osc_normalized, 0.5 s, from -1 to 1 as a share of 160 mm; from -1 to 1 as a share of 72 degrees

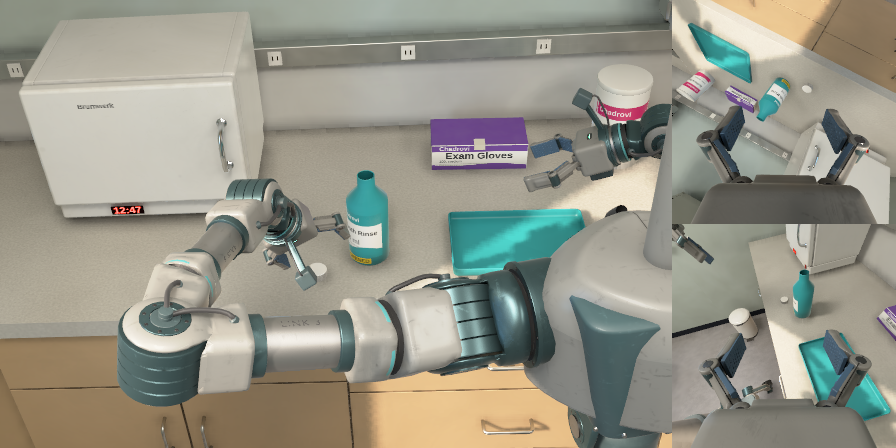R 443 -22 1193, 38 83 -41, 89 -44 -7, 96. L 375 354 1158, 44 -40 -81, 5 91 -42, 96. Camera -692 465 2061, 77 -11 -63, -19 -98 -6

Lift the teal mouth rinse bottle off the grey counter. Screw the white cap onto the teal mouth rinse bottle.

[0.299, 0.300, -0.369, 0.098, -0.063, 0.012, -1.00, 0.458, -0.052, -0.398, -0.012, 0.118, 0.254, -1.00]
